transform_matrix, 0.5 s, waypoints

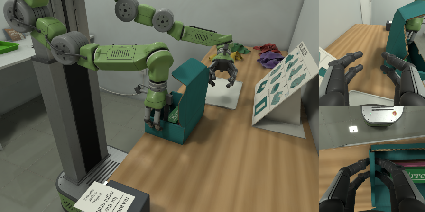R 448 -119 851, 0 0 -100, 0 100 0, 3, tips 19 -8 146, 18 10 146, -18 11 146, -18 -8 146. L 593 163 949, 24 -88 -40, -97 -26 -2, 43, tips 19 30 147, 18 -30 147, -18 -30 147, -18 30 147. Base. Camera 757 -691 1317, -40 76 -51, 88 48 2
right matrix: -1.000 -0.005 0.000 0.448 -0.005 1.000 -0.001 -0.119 0.000 -0.001 -1.000 0.851; gripper: 0.003; thumb: 0.019 -0.008 0.146; index: 0.018 0.010 0.146; middle: -0.018 0.011 0.146; ring: -0.018 -0.008 0.146
left matrix: 0.087 -0.966 0.243 0.593 -0.394 -0.257 -0.883 0.163 0.915 -0.019 -0.403 0.949; gripper: 0.043; thumb: 0.019 0.030 0.147; index: 0.018 -0.030 0.147; middle: -0.018 -0.030 0.147; ring: -0.018 0.030 0.147
base: 0.000 0.000 0.000

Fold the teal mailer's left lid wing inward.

right matrix: -1.000 -0.004 0.001 0.449 -0.004 1.000 -0.001 -0.118 -0.001 -0.001 -1.000 0.850; gripper: 0.000; thumb: 0.019 0.020 0.129; index: 0.018 -0.029 0.118; middle: -0.018 -0.029 0.118; ring: -0.018 0.031 0.117
left matrix: -0.142 -0.961 0.237 0.543 -0.312 -0.184 -0.932 0.149 0.939 -0.206 -0.274 0.945; gripper: 0.044; index: 0.018 -0.030 0.146; ring: -0.018 0.031 0.147
